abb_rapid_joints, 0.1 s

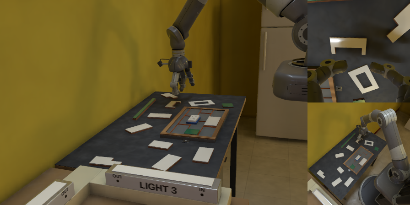R joints 14 46 -9 92 -4 51 46, 622 -206 60, -1 0 -100, 7 -100 0, 45, tips 0 -35 158, 30 124 157, 0 33 160, -30 124 157. Torso joints 820. Base. Camera 50 1175 462, 44 -85 -29, -89 -45 -5
MoveAbsJ [13.5,46.0,-9.0,91.6,-4.4,50.6,46.4], vmax, fine, tool0;
g_MoveTo 45.3;
Set_thumb [0.0,-35.4,158.3];
Set_index [30.3,124.3,156.9];
Set_middle [0.0,33.2,160.4];
Set_ring [-30.3,124.2,157.0];
Set_torso [820.4];
Set_base [0.0,0.0,0.0];

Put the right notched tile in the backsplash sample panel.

MoveAbsJ [13.4,52.9,-13.7,78.8,-2.1,58.1,56.8], vmax, fine, tool0;
Set_thumb [0.0,-35.6,158.4];
Set_index [30.3,124.1,157.3];
Set_middle [0.0,32.5,160.2];
Set_ring [-30.3,123.7,157.5];
